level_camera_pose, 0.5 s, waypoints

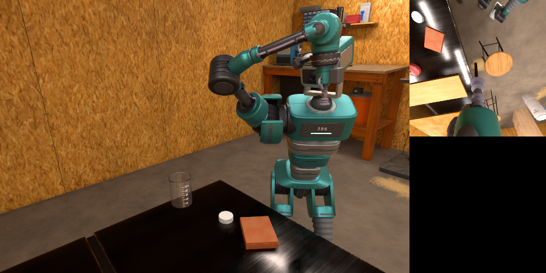R 305 160 678, 8 100 -5, 77 -4 64, 40. Camera 489, -1 33 94, 100 4 0
R576540419508600495577496564040

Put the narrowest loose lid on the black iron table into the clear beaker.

R569544419505599488576504565040
